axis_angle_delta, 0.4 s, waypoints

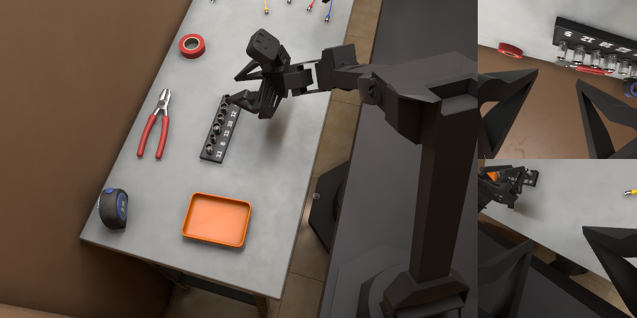R 313 -92 144, 27 51 -81, 56 -77 -30, 66. L 435 134 71, 88 0 -48, 1 100 1, 51. Camera 235 586 735, 19 -40 -89, -95 -29 -8

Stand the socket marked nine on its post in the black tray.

right position: 0.0 0.0 0.0; rotation: 0.76 0.33 -0.55 0.2
left position: -2.8 -0.1 5.1; rotation: 0.16 0.96 -0.21 0.2; gripper: 6.6
